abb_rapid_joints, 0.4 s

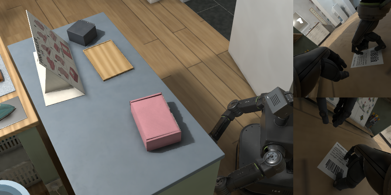R joints 39 25 -78 89 2 -67 83, 508 -71 6, 7 0 -100, 99 -10 7, 24, tips 13 16 89, 13 68 92, 5 37 63, -8 34 55, -18 33 50. L joints 63 29 -101 74 -60 10 127, 558 16 64, 15 -27 -95, -46 83 -31, 9, tips 13 -28 105, 18 -50 105, 3 -49 106, -10 -50 102, -23 -52 92. Torso joints 22. Base. Camera 454 1265 2089, 17 -64 -75, -98 -21 -5
T_ROB_R: MoveAbsJ [38.8,25.3,-78.2,88.7,2.4,-66.8,82.9], vmax, fine, tool0;
T_ROB_R: g_MoveTo 23.9;
T_ROB_R: Set_thumb [12.7,15.6,89.0];
T_ROB_R: Set_index [12.9,67.7,91.6];
T_ROB_R: Set_middle [5.1,36.5,62.6];
T_ROB_R: Set_ring [-7.9,33.9,55.2];
T_ROB_R: Set_little [-17.9,32.8,49.9];
T_ROB_L: MoveAbsJ [63.2,28.6,-100.7,73.6,-60.3,10.1,127.4], vmax, fine, tool0;
T_ROB_L: g_MoveTo 8.6;
T_ROB_L: Set_thumb [12.7,-28.3,105.0];
T_ROB_L: Set_index [17.5,-49.7,105.2];
T_ROB_L: Set_middle [3.2,-49.4,105.6];
T_ROB_L: Set_ring [-10.5,-50.0,101.9];
T_ROB_L: Set_little [-23.4,-51.6,91.8];
Set_torso [21.7];
Set_base [0.0,0.0,0.0];

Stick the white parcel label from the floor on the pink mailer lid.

T_ROB_R: MoveAbsJ [38.2,25.6,-78.4,89.6,1.7,-67.3,83.4], vmax, fine, tool0;
T_ROB_R: g_MoveTo 28.5;
T_ROB_R: Set_thumb [12.7,11.7,90.3];
T_ROB_R: Set_index [12.5,67.7,91.6];
T_ROB_R: Set_middle [5.1,36.6,62.7];
T_ROB_R: Set_ring [-7.9,33.9,55.3];
T_ROB_R: Set_little [-17.7,33.2,49.6];
T_ROB_L: g_MoveTo 8.8;
T_ROB_L: Set_thumb [12.4,-27.7,105.0];
T_ROB_L: Set_index [17.5,-49.7,105.0];
T_ROB_L: Set_middle [4.0,-49.9,105.1];
T_ROB_L: Set_ring [-10.5,-50.3,102.0];
T_ROB_L: Set_little [-23.2,-52.3,91.8];
Set_base [-0.1,0.0,0.0];
